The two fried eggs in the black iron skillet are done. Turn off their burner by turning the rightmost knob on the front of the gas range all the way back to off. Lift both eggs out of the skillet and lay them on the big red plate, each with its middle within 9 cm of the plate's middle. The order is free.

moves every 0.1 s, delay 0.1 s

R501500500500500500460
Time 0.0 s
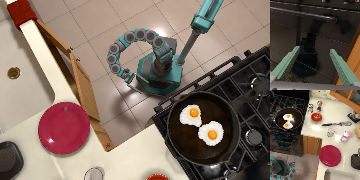C576 R521845339583507445446493416080e493822426

R500497498498500502460
R497493496496501505460
R494487492491503511500
R491479488485505518500
R491470483480505525461
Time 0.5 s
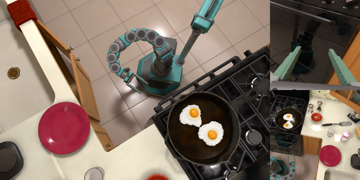C576 R520842337582510443445482418073e494820425

R492463479476504531500
R495458477474503535500
R499457475474501536500
R504457474475499536500
R511458473476497537500
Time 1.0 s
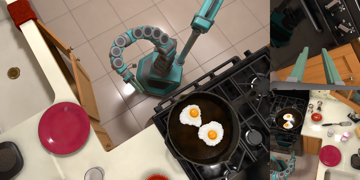C576 R516820325566528430477419446034e503807424

R517460472477496537500
R521462472478494537500
R524469473481492535500
R524475475484492530500
R519483480488494522500
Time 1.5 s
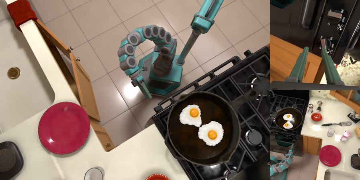C576 R525801312553538424537409479034e515792416

R513490487492496514500
R508495493496498507500
hold
R500500500499500500500
hold
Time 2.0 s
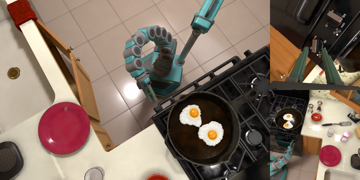C576 R531796306548541423559419494034e520788412

R500500500500500500497
R502501496500500500497
R506504490
R509506484
R511508480
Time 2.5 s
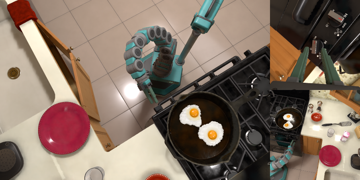C576 R533797303549541423559419494031e520788411

R511508481
R508506486
R504504492
hold
hold
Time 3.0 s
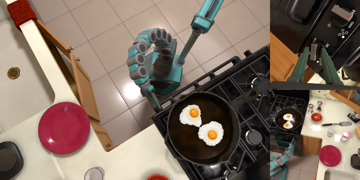C576 R537800295548541423559419494031e521788406

R501500501500500500469
hold
R500500500
hold
hold
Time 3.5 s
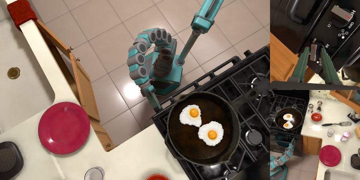C576 R537800295548541422559419494025e521788406

hold
hold
hold
R500499500504503495500
R500499500507506489500
R500499501512511482500
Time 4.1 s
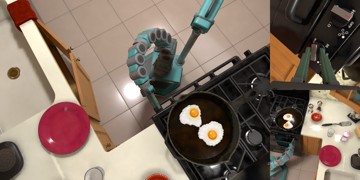C576 R537801295550540423556417493022e521788405

R500499501517515477500
R500499501519517474500
R499499501520517473500
R499500502520516473500
R499500502519516473500
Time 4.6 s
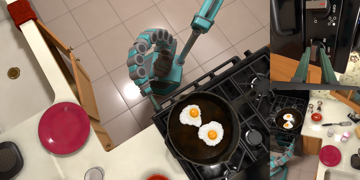C576 R538800295550539423517408465023e524786405

R499500501519516473500
R499501501519515473500
R500501501519515473500
R500501500518515473500
R501501500518514474500
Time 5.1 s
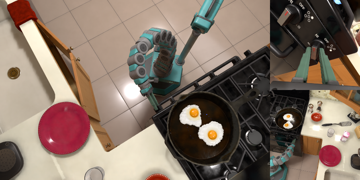C576 R537800296549539422453436439020e529784404

R501501500519514473500
R501501500519515473500
R501501499517514474500
R501501499514511479500
R501502500510507486500
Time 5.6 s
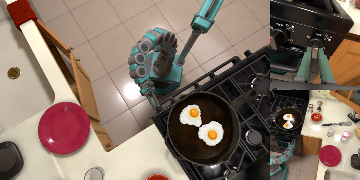C576 R537800296548540422417491444017e533782403

R501502500505503494500
hold
R502501500503501497500
hold
hold
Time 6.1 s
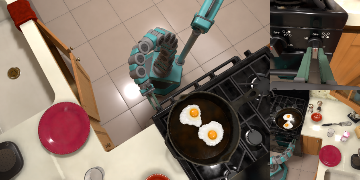C576 R537800296548540422414504449017e534782402

R501501500502501498519
hold
hold
hold
hold
hold
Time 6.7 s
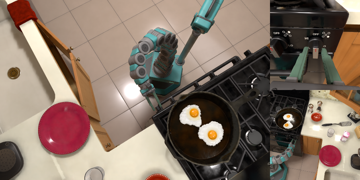C576 R537800296548540422414506450036e534782402

hold
R498498504
R495496508
R492492514
R490490517
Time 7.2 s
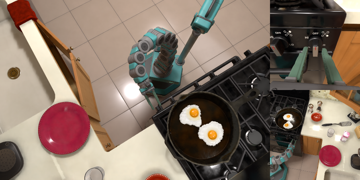C576 R535799298548541422414507450036e534782403

R491492515
R493495510
R496498505
hold
hold
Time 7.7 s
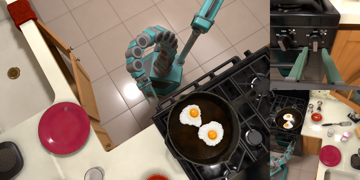C576 R532796304548541422414507450036e532781407

hold
R500498500
R500492500e502492499
R500485500e502483499
R500479501e500478499
R501474500e499478499
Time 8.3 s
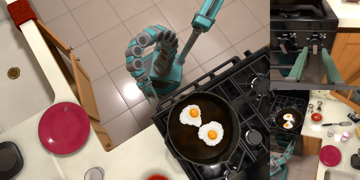C576 R532792304548541422414507450036e532778407

R500474500e499478499
R500477500e500478499
R500479500e500479500
R500480500e500480500
R500481500e500480500
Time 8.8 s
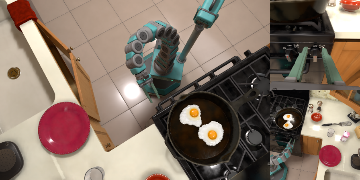C576 R532778304548541422414507450036e532766406

R500481500e500480500
R500485500e500481501
R500492500e500487501
hold
hold
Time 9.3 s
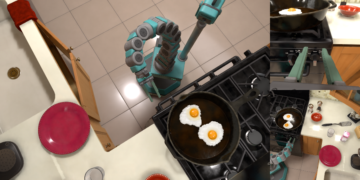C576 R532771304548541422414507450036e532756407

hold
hold
R500494501501500501536
R500487501501499501500
R502476500501499502500
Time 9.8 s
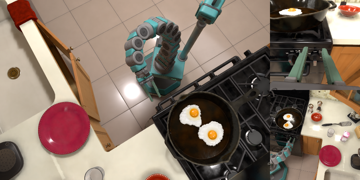C576 R532769305548542423414507450036e532755406

R505466499502499503500
R516462494504498504500
R526462488504497504500
R536471481503497504500
R542480477503497504500
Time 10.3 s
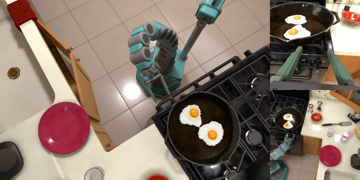C576 R540752301547550427415504447071e533750396

R546489475503497503500
R545495473502498502500
R546499473501498502500
R546502474501498503500
R545506473501499502500
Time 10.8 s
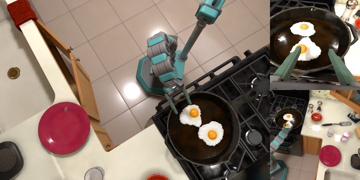C576 R566748287547557432417501444072e542748379

R544508473501499501500
R544508474
R542509474
R538509477499500500500
R532508481
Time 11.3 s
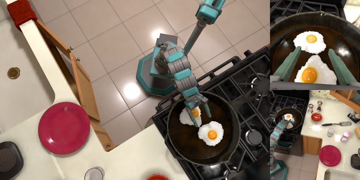C576 R590753272546559434418500443072e554751364

R522505487
R512501492
R505500497
hold
R500499502
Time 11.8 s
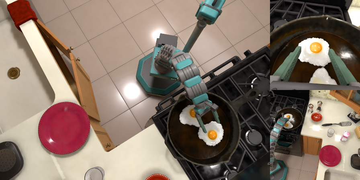C576 R599756266546559434418500443072e560754358

hold
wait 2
R498498502
hold
R498498502
hold
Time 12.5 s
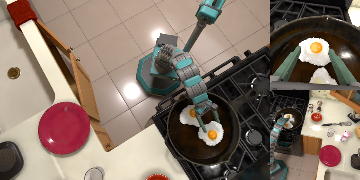C576 R599755266546559434418500443072e560753359

R499499501
hold
R500502500
R501508498
R503516496
R504525493
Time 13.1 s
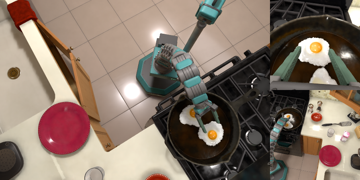C576 R599757266546559434418500443072e561753360

R504524494
R501520497
R500513499
R500510501
R499508501
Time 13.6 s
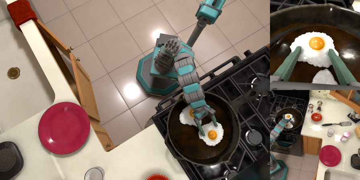C576 R601769263547558434418500443072e568754364

hold
hold
R500508497
hold
R499507497
R499504497
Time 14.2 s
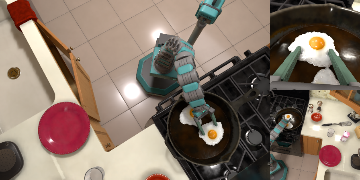C576 R601769263547557433418500443072e569754366

R500502498502500501490
R500502498502500501490
R499502498501500501490
R499502499
R499502500501500500490
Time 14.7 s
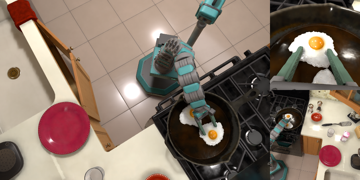C576 R601769263546558433418500443062e569754364

R499502500501500500490
R499502500500500501490
R500502500500500501490
R500502500501500500490
R499502499501500500490
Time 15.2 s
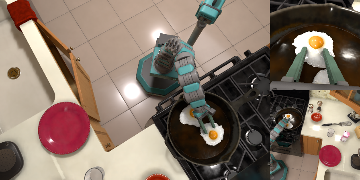C576 R601769263546558433418500443038e569754365

R499502499501500501490
R499502500501500501490
R499502500501500500490
R499502500501500500490
R499502500500500500492
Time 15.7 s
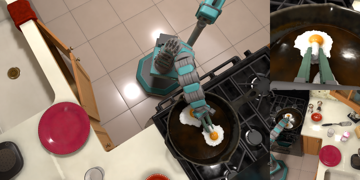C576 R601769263546559433418500443013e569754364

hold
R499502500501500501504
R499502499
hold
hold
